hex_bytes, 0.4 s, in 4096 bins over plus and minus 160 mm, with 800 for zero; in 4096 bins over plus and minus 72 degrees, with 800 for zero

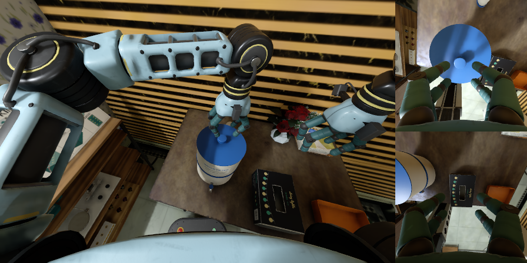R 320 298 187, 0 100 0, 99 0 -16, 55, tips 19 -36 131, 19 36 131, -19 36 131, -19 -36 131. L 87 320 256, 0 100 0, 100 0 3, 38, tips 19 27 131, 19 -27 131, -19 -27 131, -19 27 131. Base. Camera 641, 0 79 61, 100 0 0

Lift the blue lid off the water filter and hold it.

8008008008008008008038008008008008008008008008008008008008047F58A9800800800C8C8007C77F380085C7F680085C7F68007A47F6800800800
